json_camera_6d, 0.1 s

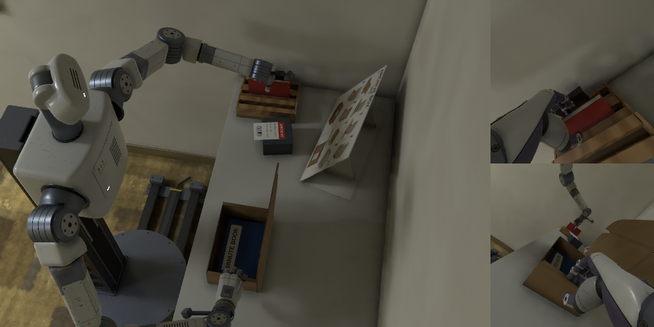R -49 374 1776, 12 12 99, 16 -98 10, 26, tips 15 26 124, 21 67 125, 4 68 126, -12 67 122, -28 69 109. L 91 -302 2160, 3 52 85, -17 84 -51, 37, tips 15 -21 124, 24 -73 125, 6 -73 125, -10 -40 66, -21 -39 59. Camera 1793, -3 -52 -85
{"right": {"position": [-0.049, 0.374, 1.776], "rotation": [-0.980, -0.147, 0.132, 0.160, -0.982, 0.097], "gripper": 0.026, "thumb": [0.015, 0.026, 0.124], "index": [0.021, 0.067, 0.125], "middle": [0.004, 0.068, 0.126], "ring": [-0.012, 0.067, 0.122], "little": [-0.028, 0.069, 0.109]}, "left": {"position": [0.091, -0.302, 2.160], "rotation": [0.986, 0.126, -0.111, -0.165, 0.843, -0.512], "gripper": 0.037, "thumb": [0.015, -0.021, 0.124], "index": [0.024, -0.073, 0.125], "middle": [0.006, -0.073, 0.125], "ring": [-0.010, -0.040, 0.066], "little": [-0.021, -0.039, 0.059]}}

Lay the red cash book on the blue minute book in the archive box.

{"right": {"position": [-0.049, 0.380, 1.783], "rotation": [-0.980, -0.153, 0.124, 0.168, -0.979, 0.118], "gripper": 0.023, "thumb": [0.015, 0.026, 0.124], "index": [0.021, 0.067, 0.125], "middle": [0.004, 0.062, 0.126], "ring": [-0.012, 0.067, 0.121], "little": [-0.028, 0.069, 0.109]}, "left": {"position": [0.093, -0.301, 2.160], "rotation": [0.986, 0.126, -0.111, -0.166, 0.843, -0.511], "gripper": 0.037, "thumb": [0.015, -0.020, 0.124], "index": [0.024, -0.073, 0.125], "middle": [0.006, -0.073, 0.125], "ring": [-0.010, -0.040, 0.065], "little": [-0.021, -0.040, 0.059]}}
